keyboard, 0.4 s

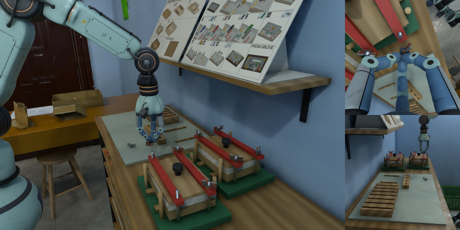R -82 349 736, -1 100 0, -80 -1 60, 1, tips 0 -12 146, 6 4 145, -5 3 145. Base. Camera 513, -1 35 94, 100 4 0

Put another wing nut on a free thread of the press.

> d3 f3 s11 x1
